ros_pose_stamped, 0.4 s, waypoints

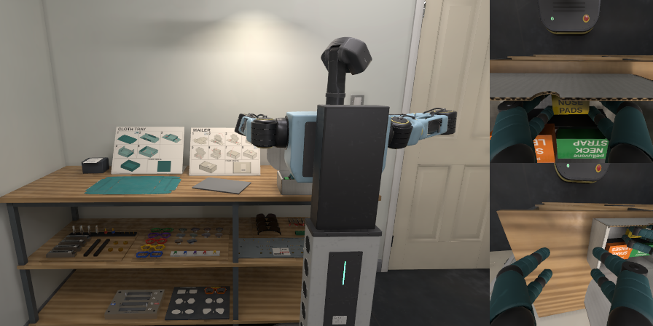R 432 -220 150, 17 18 -97, -3 98 17, 60, tips 18 -38 131, 19 38 131, -19 38 131, -19 -38 131. L 435 12 33, 0 1 -100, 1 100 1, 49, tips 18 31 131, 19 -34 131, -19 -33 131, -19 32 131. Base. Camera -988 345 514, 97 -4 -25, -4 -100 1
right_pose: {position: {x: 0.4316, y: -0.2200, z: 0.1502}, orientation: {x: -0.007, y: 0.992, z: 0.089, w: 0.087}}
right_gripper: {position: 0.0598}
right_thumb: {thumb_x: 0.0184, thumb_y: -0.0381, thumb_z: 0.1311}
right_index: {index_x: 0.0186, index_y: 0.0379, index_z: 0.1309}
right_middle: {middle_x: -0.0186, middle_y: 0.0380, middle_z: 0.1311}
right_ring: {ring_x: -0.0186, ring_y: -0.0379, ring_z: 0.1312}
left_pose: {position: {x: 0.4347, y: 0.0117, z: 0.0332}, orientation: {x: -0.005, y: -1.000, z: -0.003, w: 0.000}}
left_gripper: {position: 0.0489}
left_thumb: {thumb_x: 0.0183, thumb_y: 0.0311, thumb_z: 0.1307}
left_index: {index_x: 0.0186, index_y: -0.0339, index_z: 0.1309}
left_middle: {middle_x: -0.0186, middle_y: -0.0329, middle_z: 0.1310}
left_ring: {ring_x: -0.0186, ring_y: 0.0323, ring_z: 0.1309}
base: {forward: 0.0000, left: 0.0000, turn_left: 0.000}

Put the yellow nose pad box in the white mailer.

right_pose: {position: {x: 0.4316, y: -0.2197, z: 0.1503}, orientation: {x: -0.007, y: 0.992, z: 0.089, w: 0.087}}
right_gripper: {position: 0.0604}
right_thumb: {thumb_x: 0.0184, thumb_y: -0.0384, thumb_z: 0.1311}
right_index: {index_x: 0.0186, index_y: 0.0382, index_z: 0.1306}
right_middle: {middle_x: -0.0186, middle_y: 0.0384, middle_z: 0.1311}
right_ring: {ring_x: -0.0186, ring_y: -0.0383, ring_z: 0.1312}
left_pose: {position: {x: 0.4344, y: 0.0115, z: 0.0179}, orientation: {x: -0.005, y: -1.000, z: -0.002, w: -0.002}}
left_gripper: {position: 0.0340}
left_thumb: {thumb_x: 0.0183, thumb_y: 0.0213, thumb_z: 0.1286}
left_index: {index_x: 0.0186, index_y: -0.0177, index_z: 0.1278}
left_middle: {middle_x: -0.0186, middle_y: -0.0155, middle_z: 0.1274}
left_ring: {ring_x: -0.0186, ring_y: 0.0157, ring_z: 0.1273}
